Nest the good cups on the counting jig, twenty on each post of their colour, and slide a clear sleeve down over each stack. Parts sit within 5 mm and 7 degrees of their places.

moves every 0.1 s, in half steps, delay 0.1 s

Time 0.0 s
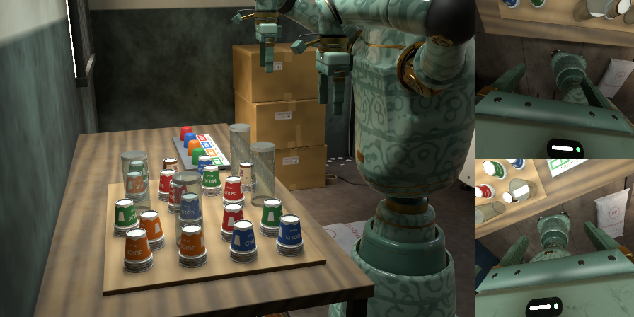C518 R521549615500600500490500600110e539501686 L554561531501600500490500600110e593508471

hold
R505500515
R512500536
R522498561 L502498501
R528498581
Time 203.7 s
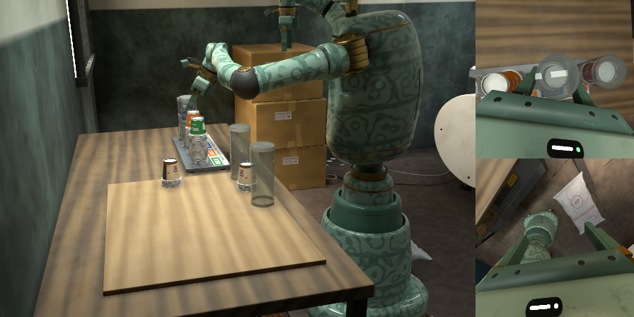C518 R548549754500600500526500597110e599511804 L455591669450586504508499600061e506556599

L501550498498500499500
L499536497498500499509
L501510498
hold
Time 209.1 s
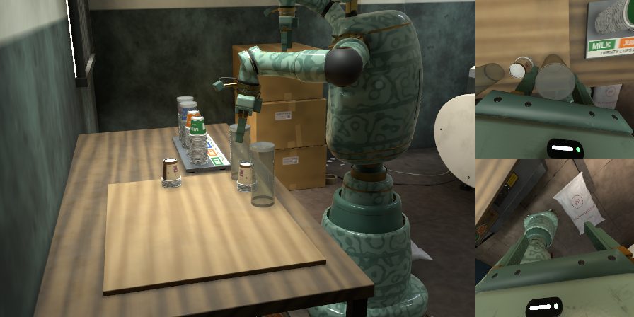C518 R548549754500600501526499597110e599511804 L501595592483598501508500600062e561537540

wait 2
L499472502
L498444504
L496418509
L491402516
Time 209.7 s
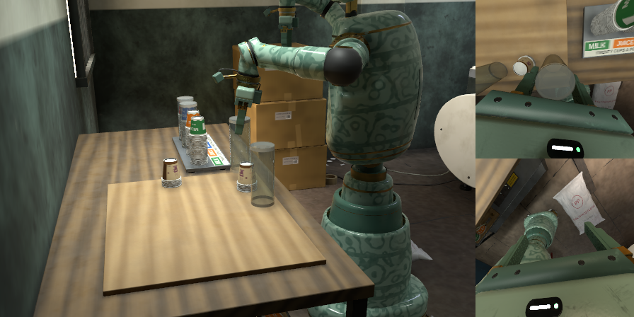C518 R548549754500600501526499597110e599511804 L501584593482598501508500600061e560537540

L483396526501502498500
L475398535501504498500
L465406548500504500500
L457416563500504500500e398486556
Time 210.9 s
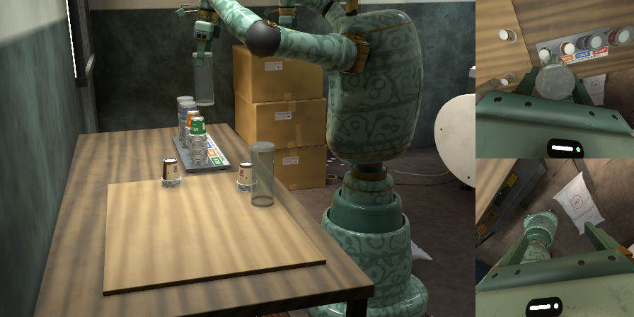C518 R548549754500600501526499597110e599510804 L470547636484599503521500598061e514523579

L455510564501506503500
L470522542501504503500
L485522520
L495514507
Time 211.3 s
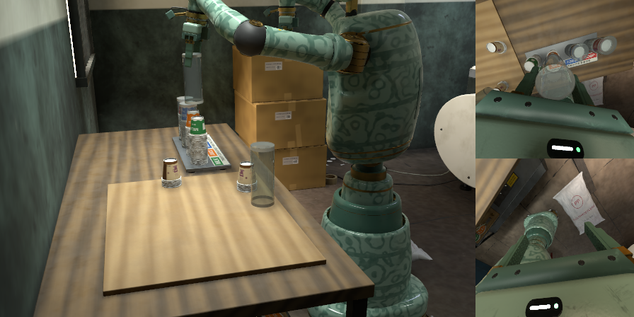C518 R548549754500600501526499597110e599510804 L463550645483599504524500597061e509525589

L499506502
hold
hold
hold
hold
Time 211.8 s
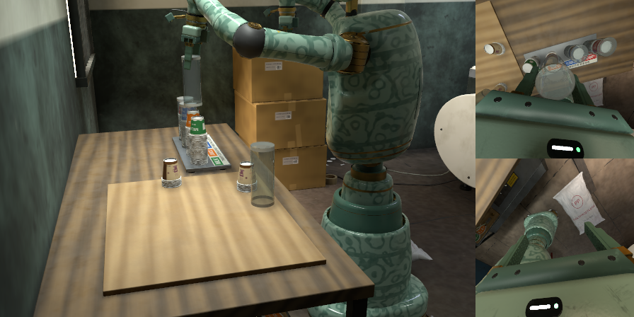C518 R548549754500600500526500597110e599511804 L462551646483598504524500597061e508526589

L503512503496500500500
L504526506490500503500
L504538512488502504500
L503544514488500504500
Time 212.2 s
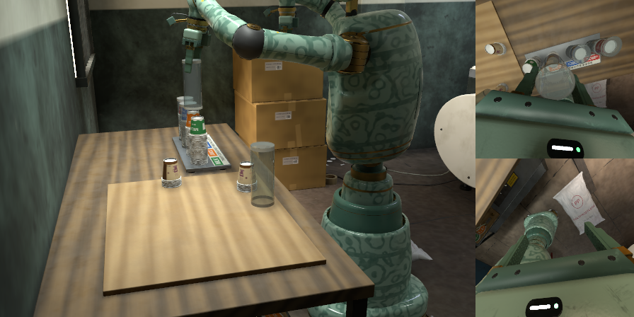C518 R548549754500600500526500597110e599511804 L463556647482598499525506597061e508528590

L504550512490500503500e490528513
L505550509493500501500e492532510
L502538505496500500500
L500526500
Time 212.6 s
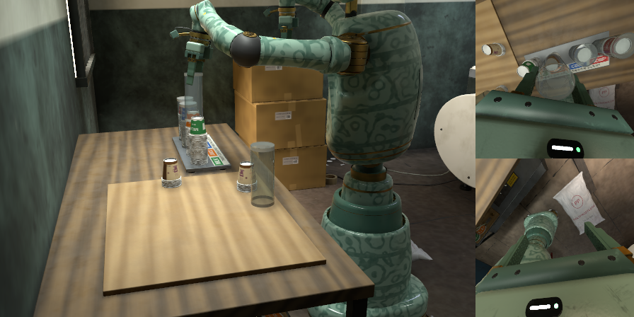C518 R548549754500600500526500597110e599511804 L463566649480598493525512596061e506533592

L500520494
L499518491
L499516491503500499500
L499516491507500499500
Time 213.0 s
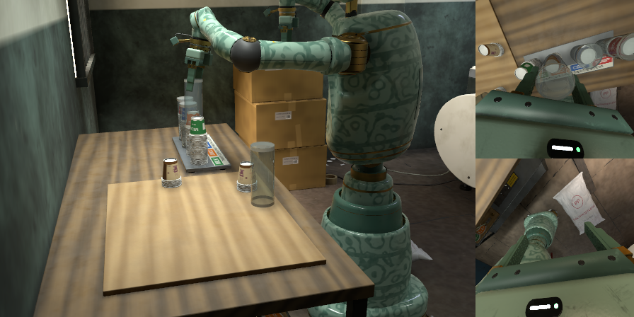C518 R548549754500600500526499597110e599511804 L463570648481598494525511596061e507536590

L498518488512500498500
L499524487514500497500
L498538488512500496500
L499548491507500499500
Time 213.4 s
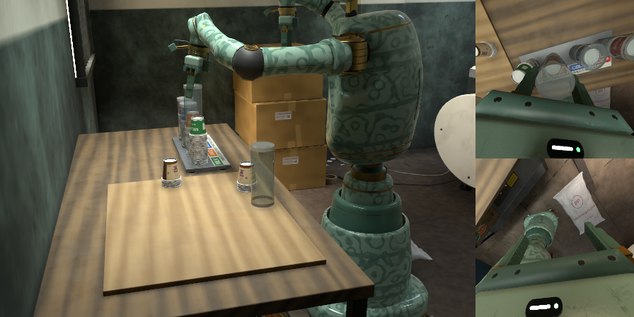C518 R548549754500600500526500597110e599511804 L462576646483599502525502597061e508542586

L500534496504500500500
L501512498
hold
hold
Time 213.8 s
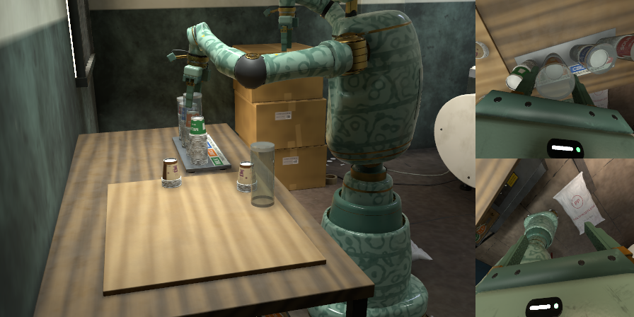C518 R548549754500600500526500597110e599511804 L462581645483598504525500597061e509545584

L500522500
L499544502
L500554500
L502548501e504536500
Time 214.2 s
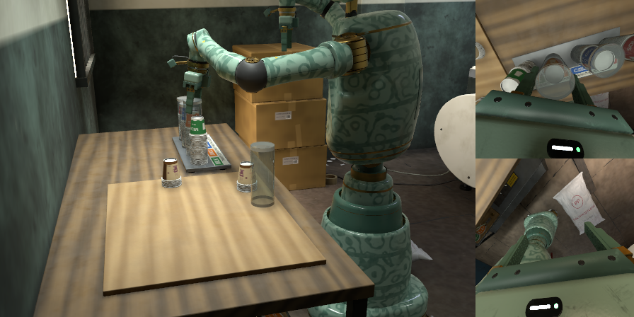C518 R548549754500600500526499597110e599511804 L462588645483599504525500597061e510550584

L502530501
hold
L500498500499500502497
L503498499500500500509
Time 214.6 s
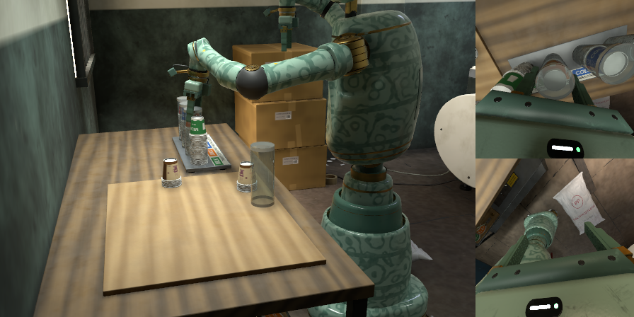C518 R548549754500600500526500597110e599511804 L462592645483598504525500597061e510553584

L503498499500500500500
L501498498500500500497
hold
hold
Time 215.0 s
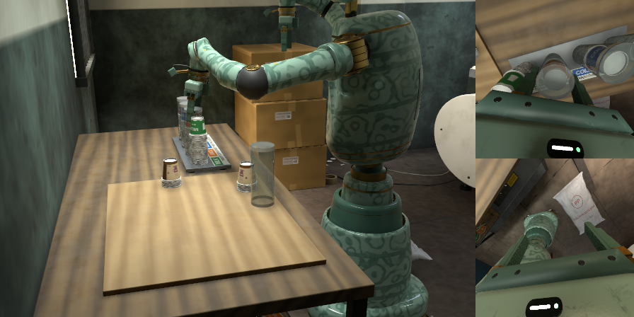C518 R548549754500600500526499597110e599511804 L462592645483598504525500597059e510553584

L500506500
L500512500500500500515
hold
hold
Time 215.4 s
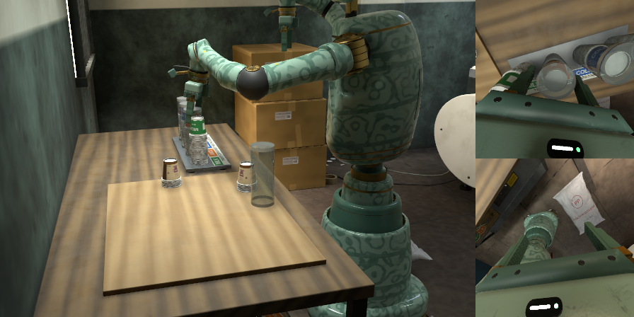C518 R548549754500600501526499597110e599511804 L462594645483599504525500597074e510554584

hold
L503494499
L503472499
L502446496
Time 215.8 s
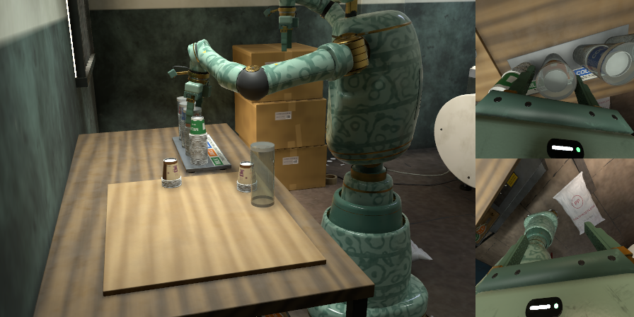C518 R548549754500600501526499597110e599511804 L462592645483598505525500597074e510553584

L506426490499496502500
L510422480499492502500
L517444468500488500500
L523470455499484502505
